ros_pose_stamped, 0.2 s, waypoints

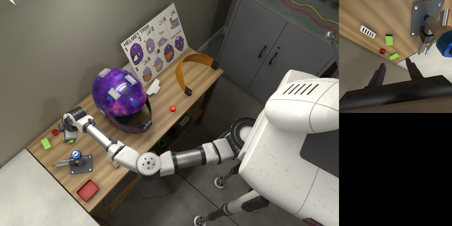R 941 293 911, 40 26 -88, -71 70 -12, 54. Base. Camera 341 464 2083, 19 -41 -89, -85 -52 5
pose: {position: {x: 0.9411, y: 0.2934, z: 0.9112}, orientation: {x: -0.387, y: 0.889, z: 0.039, w: 0.241}}
gripper: {position: 0.0541}
base: {forward: 0.0000, left: 0.0000, turn_left: 0.000}

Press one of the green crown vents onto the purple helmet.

pose: {position: {x: 0.9717, y: 0.2824, z: 0.8074}, orientation: {x: -0.285, y: 0.919, z: 0.076, w: 0.262}}
